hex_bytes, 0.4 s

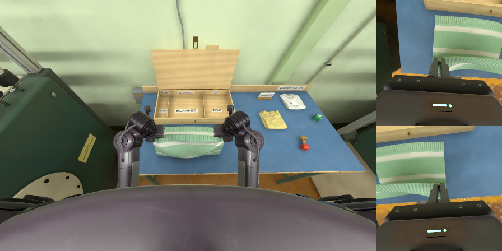R 169 567 298, -1 97 25, 100 1 0, 6. L -162 566 296, 0 97 26, 100 0 1, 7. Base. Head 0 57. Camera 786, 0 84 54, 100 0 0

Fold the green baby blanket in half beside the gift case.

7BA8017FF800802801EEA7BC8027F88007F9800EF5800800800800800
